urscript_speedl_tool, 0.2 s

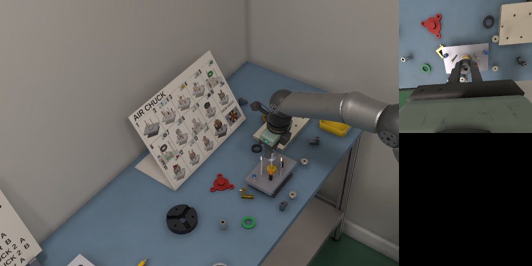R 123 1115 1039, -13 99 11, 63 0 78, 23. Base. Camera 1256, -6 70 71, 100 9 0

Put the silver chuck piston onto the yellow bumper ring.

speedl(in_tool([-0.003, 0.000, 0.018, 0.02, 0.05, 0.05]), a=5)
rq_move(227)
set_base([0.000, 0.000, 0.00])
